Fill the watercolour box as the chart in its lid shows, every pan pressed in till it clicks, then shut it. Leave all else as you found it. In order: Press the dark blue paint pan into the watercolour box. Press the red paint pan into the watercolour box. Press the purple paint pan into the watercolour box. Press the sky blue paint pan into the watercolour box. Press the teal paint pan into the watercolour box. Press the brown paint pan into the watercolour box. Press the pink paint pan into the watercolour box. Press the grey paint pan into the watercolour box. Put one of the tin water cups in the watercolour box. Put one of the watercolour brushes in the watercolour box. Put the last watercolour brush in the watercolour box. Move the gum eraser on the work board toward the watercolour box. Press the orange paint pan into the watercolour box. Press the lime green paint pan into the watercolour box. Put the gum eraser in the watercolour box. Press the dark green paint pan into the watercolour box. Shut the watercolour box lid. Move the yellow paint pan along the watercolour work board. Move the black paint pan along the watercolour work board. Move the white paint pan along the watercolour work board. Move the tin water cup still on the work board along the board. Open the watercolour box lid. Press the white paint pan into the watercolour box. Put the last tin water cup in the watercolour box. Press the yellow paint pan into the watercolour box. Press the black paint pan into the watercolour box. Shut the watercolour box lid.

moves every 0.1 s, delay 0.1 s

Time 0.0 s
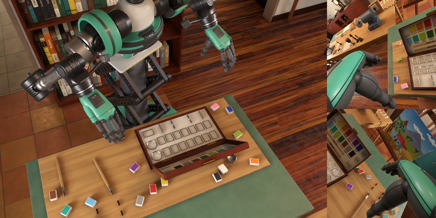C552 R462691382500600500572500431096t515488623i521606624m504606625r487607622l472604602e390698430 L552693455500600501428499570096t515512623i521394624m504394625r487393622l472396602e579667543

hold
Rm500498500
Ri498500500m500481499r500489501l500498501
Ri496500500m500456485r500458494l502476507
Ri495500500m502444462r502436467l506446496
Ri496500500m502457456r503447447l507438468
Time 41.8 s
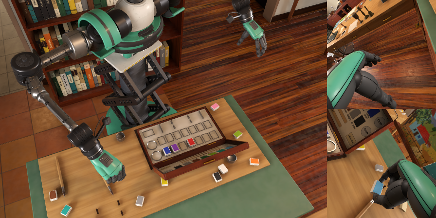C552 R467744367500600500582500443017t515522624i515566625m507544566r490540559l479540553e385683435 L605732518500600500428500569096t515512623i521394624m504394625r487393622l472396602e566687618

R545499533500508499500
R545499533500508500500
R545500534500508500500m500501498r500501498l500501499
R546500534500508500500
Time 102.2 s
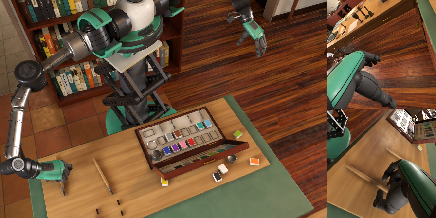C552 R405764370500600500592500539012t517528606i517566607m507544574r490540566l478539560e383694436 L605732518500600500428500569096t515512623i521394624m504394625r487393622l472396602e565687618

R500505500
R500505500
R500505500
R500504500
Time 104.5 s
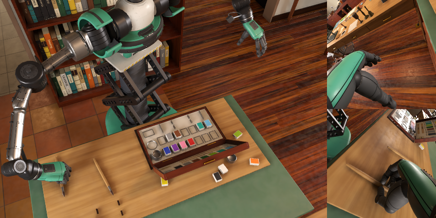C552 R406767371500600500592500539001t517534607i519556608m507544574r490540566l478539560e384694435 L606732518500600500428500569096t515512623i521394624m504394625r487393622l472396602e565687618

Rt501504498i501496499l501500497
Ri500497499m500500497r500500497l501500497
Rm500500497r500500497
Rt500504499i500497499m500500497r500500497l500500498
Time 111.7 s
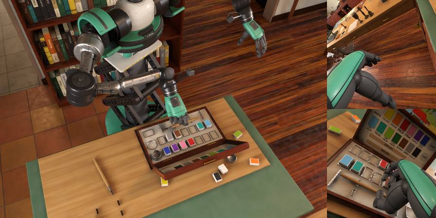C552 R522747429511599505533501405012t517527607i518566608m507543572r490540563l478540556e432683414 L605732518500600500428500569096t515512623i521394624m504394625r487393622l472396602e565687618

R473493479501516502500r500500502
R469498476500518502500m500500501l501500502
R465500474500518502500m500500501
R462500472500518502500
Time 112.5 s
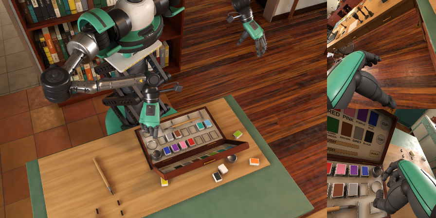C552 R494745408508600501483503402012t518527607i518566608m506543574r490540566l478539559e409685419 L605732518500600500428500569096t515512623i521394624m504394625r487393622l472396602e565687618

R461499471500519502500e478501510
R461500471500519502500
R462499471500518502500
R461500471500518502500
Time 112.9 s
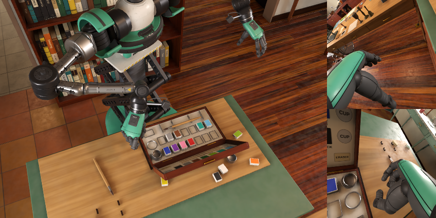C552 R478744395506600500457503410012t518527607i518566608m506543574r490540566l478539559e400686423 L605732518500600500428500569096t515512623i521394624m504394625r487393622l472396602e565687618

R461500471500518502500
R461500472500519502500
R464501473500519502500
R467501475500518502500
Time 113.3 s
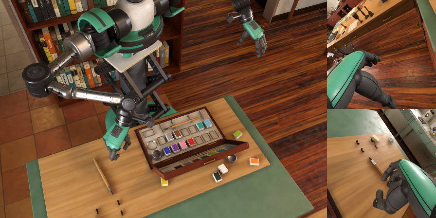C552 R461745383504600500434502424012t518527607i518566608m506543574r490540566l478539559e394688427 L605732518500600500428500569096t515512623i521394624m504394625r487393622l472396602e565687618

R474503480500517502500
R479507484500516502500
R481521485500512502500
R481534486500507501500
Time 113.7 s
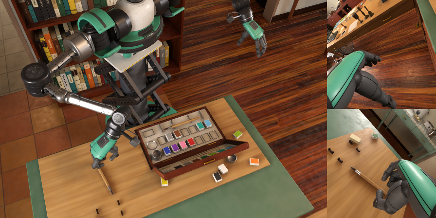C552 R451747375501600500418501442012t518527607i518566608m506543574r490540566l478539559e395688426 L605732518500600500428500569096t515512623i521394624m504394625r487393622l472396602e565687618

R486535491500503501500
R494526496
R499513499500501500500
hold
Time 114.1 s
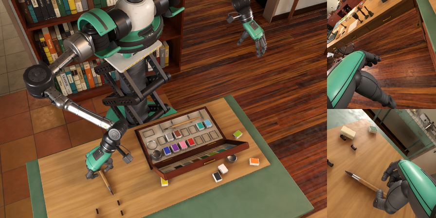C552 R446760371500600500416500446012t518527607i518566608m506543574r490540566l478539559e396690426 L605732518500600500428500569096t515512623i521394624m504394625r487393622l472396602e565687618

hold
hold
R500500500
R501502501
R501504502499499500500
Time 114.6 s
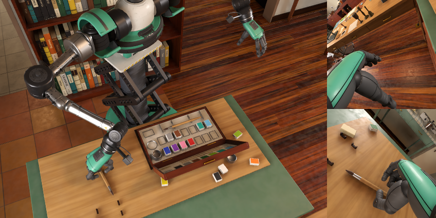C552 R446761372500600500415500447012t518527607i518566608m506543574r490540566l478539559e396690425 L605732518500600500428500569096t515512623i521394624m504394625r487393622l472396602e565687618

R501505502
R500506502
R500506501
R500506501
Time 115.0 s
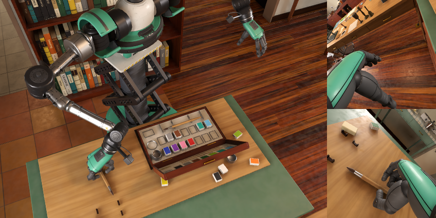C552 R446763372500600500416500446012t518527607i518566608m506543574r490540566l478539559e396690425 L605732518500600500428500569096t515512623i521394624m504394625r487393622l472396602e565687618

R500505501
R500505500
R500506500
R500506500
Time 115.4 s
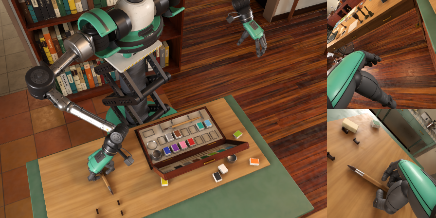C552 R447766372500600500416500446012t518527607i518566608m506543574r490540566l478539559e397690425 L605732518500600500428500569096t515512623i521394624m504394625r487393622l472396602e565687618

R500505500
R500504500
R500503500
R500500500
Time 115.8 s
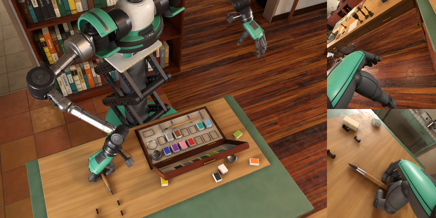C552 R447767372500600499416500446012t517528606i518566607m506543574r490540566l478539559e397690425 L605732518500600500428500569096t515512623i521394624m504394625r487393622l472396602e565687618

Ri499500500
hold
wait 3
Rt500504500i500497501
Rt500505500i500496501
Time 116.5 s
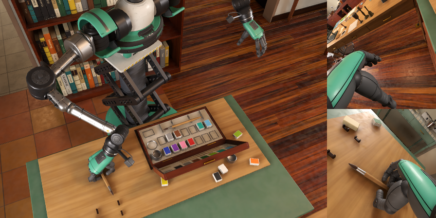C552 R447767372500600500416500446012t517528606i517566607m506543574r490540566l478539559e397690425 L605732518500600500428500569096t515512623i521394624m504394625r487393622l472396602e565687618

Ri500495500
R500501500t500503500i501495500
Ri501495500
Rt500501500i501495500
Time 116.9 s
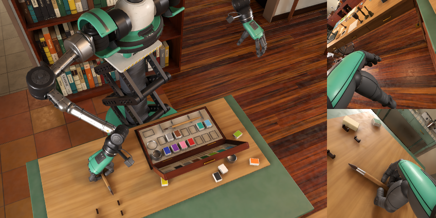C552 R447767372500600499416500446004t517533607i518561608m506543574r490540566l478539559e397690425 L605732518500600500428500569096t515512623i521394624m504394625r487393622l472396602e565687618

Rt500502500i500495500
Rt500503500i500495500
Rt500503500i500495500
Rt500500499i500499499r500500499
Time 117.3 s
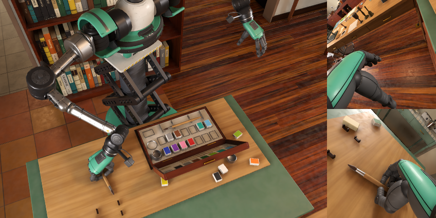C552 R447767372500600499416500446000t517534607i519556608m506543574r490540566l478539559e397690425 L605732518500600500428500569096t515512623i521394624m504394625r487393622l472396602e565687618

Rt501502498i501497498m500500497r500500498l501501498
Rr500500497
Rt501504498i501496499m500500497r500500497l501500497
Rm500500497r500500497l500500498
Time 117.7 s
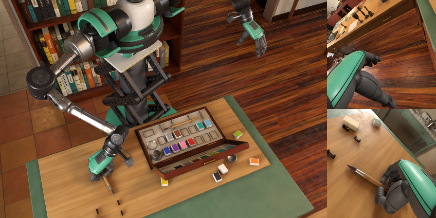C552 R447767372500600500416500446000t518534606i519555607m506543572r490540564l479540558e397690425 L605732518500600500428500569096t515512623i521394624m504394625r487393622l472396602e565687618

Rt500504499m500500497r500500497l500500498
Rm500500497r500500497l500500498
Rm500500497r500500497l500501498
R500499500
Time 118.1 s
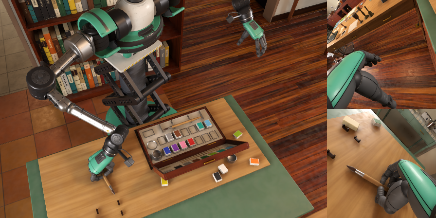C552 R447767372500600499416500446000t518535606i519555608m506543568r490540561l479540555e397690425 L605732518500600500428500569096t515512623i521394624m504394625r487393622l472396602e565687618

R500497500i500496498m500500497r500501498l500501498
R500493500
R500485500
R501475501500499500500m500501499r499501499l500501499
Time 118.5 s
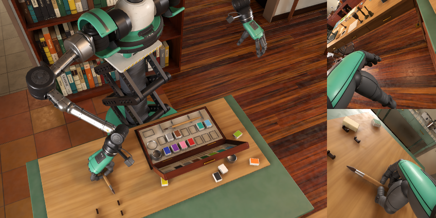C552 R447765372500600500416500446000t518535606i519555608m506543565r490540558l479541553e396690425 L605732518500600500428500569096t515512623i521394624m504394625r487393622l472396602e565687618

R507464506500497500500
R513460511500494501500
R519471516499488501500r500501499
R523486519498484501500
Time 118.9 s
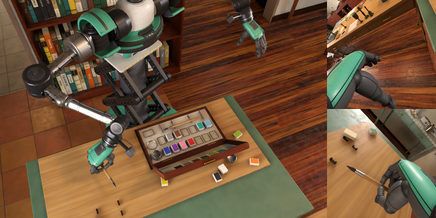C552 R450750375500600499420499441000t518535606i519555608m506544564r490541558l478542552e394689427 L605732518500600500428500569096t515512623i521394624m504394625r487393622l472396602e565687618

R529496524498482501500
R534499529498481501500
R538500532498481500500
R539500533498481500500
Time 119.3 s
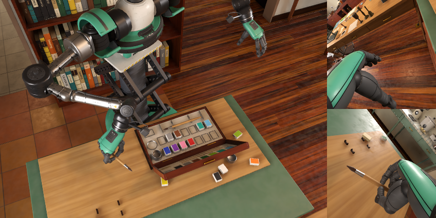C552 R463749386499600495438496422000t518535606i519555608m506544564r490542557l478542552e397689425 L605732518500600500428500569096t515512623i521394624m504394625r487393622l472396602e565687618

R540500533498480500500e518498489
R540500533498480500500e523497488
R539500533498481500500e526495487
R539500534498481501500e530499487
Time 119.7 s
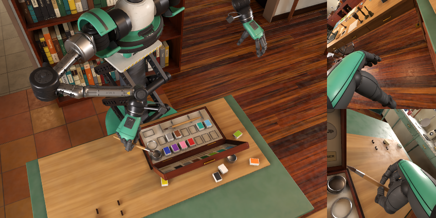C552 R479749400500600492463493408000t518535606i519555608m506544564r490542557l478542552e406688420 L605732518500600500428500569096t515512623i521394624m504394625r487393622l472396602e565687618

R539499533498481501500e532500488
R540500534499480500500e532497489
R539501533499480500500
R539500533498481500500
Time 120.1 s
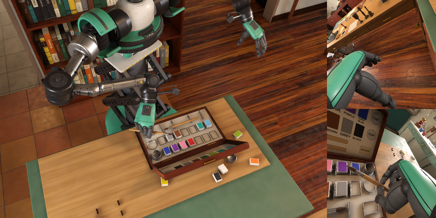C552 R496749414502599489490490401000t518535606i519555608m506544564r490542557l478542552e421687415 L605732518500600500428500569096t515512623i521394624m504394625r487393622l472396602e565687618

R539499533498481500500
R538499532498480500500
R531501527498480500500e527498499
R525504522498482500500e521497500
